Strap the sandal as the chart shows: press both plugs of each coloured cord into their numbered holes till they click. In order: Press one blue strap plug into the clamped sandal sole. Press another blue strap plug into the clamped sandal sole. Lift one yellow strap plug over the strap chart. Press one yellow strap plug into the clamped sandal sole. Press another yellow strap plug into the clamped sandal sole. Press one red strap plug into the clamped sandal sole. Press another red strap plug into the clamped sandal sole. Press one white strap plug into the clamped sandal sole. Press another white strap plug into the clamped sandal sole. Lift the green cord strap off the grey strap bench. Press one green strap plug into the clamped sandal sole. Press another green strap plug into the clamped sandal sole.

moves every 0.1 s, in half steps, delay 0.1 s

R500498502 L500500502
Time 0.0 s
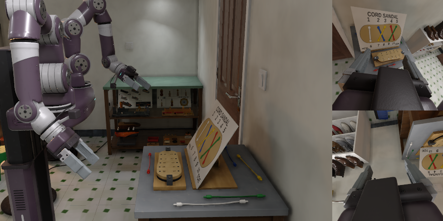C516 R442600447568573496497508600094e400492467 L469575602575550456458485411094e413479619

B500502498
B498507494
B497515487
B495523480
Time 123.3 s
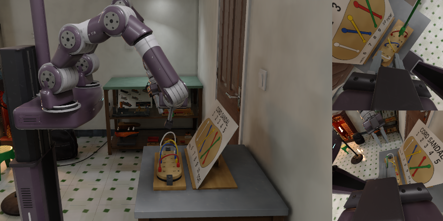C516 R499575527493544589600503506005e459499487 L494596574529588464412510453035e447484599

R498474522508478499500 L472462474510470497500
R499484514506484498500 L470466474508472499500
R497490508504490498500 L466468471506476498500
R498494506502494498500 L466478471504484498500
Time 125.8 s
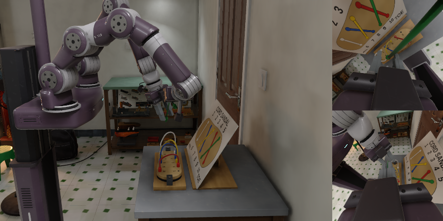C516 R499570531479539589597501523005e463501491 L496597553534594504427529439035e444485573

hold
L498498502500500500500
L498498502
hold
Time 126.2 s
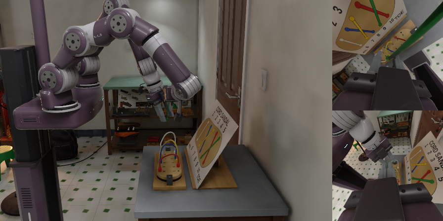C516 R499570531479539589597500523005e463501491 L496598553534594504427529439035e445486572

hold
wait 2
L496498504
hold
hold
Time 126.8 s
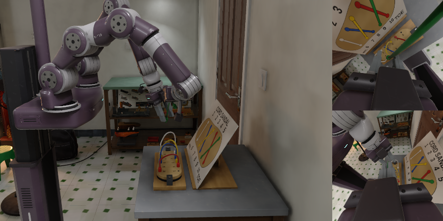C516 R499570531479539589597500523005e463501491 L496598553534594504427529439035e445486572

hold
L500504498498500502500
L500508494498498502500
L500506494498498502500
L498502498
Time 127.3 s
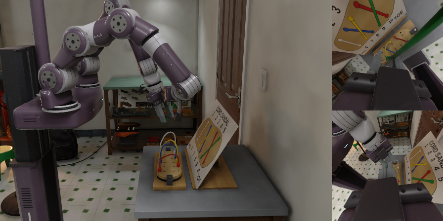C516 R499570531479539589597500523005e463501491 L497599553533594503427528438035e446486572

hold
hold
L498498504500500500466
hold
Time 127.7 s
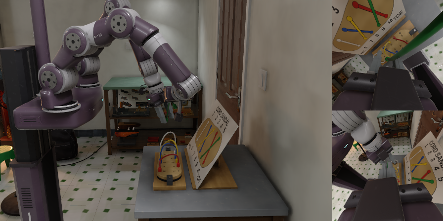C516 R499570531479539589597500523005e463501491 L497599552532595503427527438035e446487572

hold
hold
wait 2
R498498502500500500529
hold
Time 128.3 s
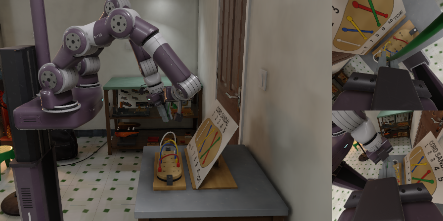C516 R499570531479539589597500523005e463501491 L497599552532595503427527438012e446487572

hold
hold
hold
hold
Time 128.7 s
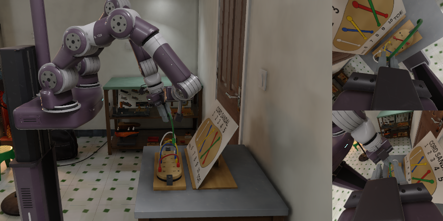C516 R499570531479539589597501523034e463501491 L497599552532595503427527438012e446487572

R498494496 L496498502498500498500
R501490484 L496498502494500496500
R504482468 L496498500490500493500
R507478454498500498500 L496498500487498491500
